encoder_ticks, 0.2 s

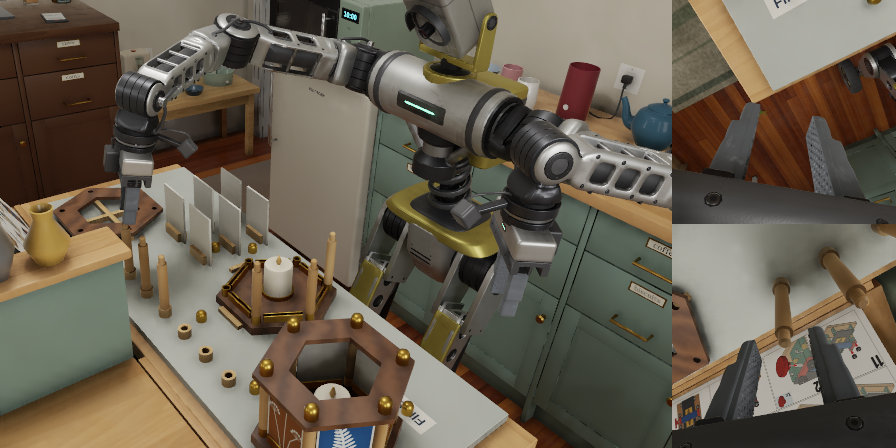R joints 106 20 -112 55 -76 79 -128, 617 -187 155, 16 -6 -99, 34 94 0, 38. L joints 143 77 -125 106 -75 103 -13, 366 397 231, 0 -1 -100, -65 -76 0, 38. Torso joints 415. Base. Camera 1009 726 735, -60 -61 -52, -75 66 8
3248,2275,771,2671,1181,2948,592,38,3673,2924,630,3254,1198,3223,1900,38,415,0,0,2048

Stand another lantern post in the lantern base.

3241,2275,769,2671,1177,2940,593,38,3672,2924,630,3254,1198,3223,1900,38,415,0,0,2048
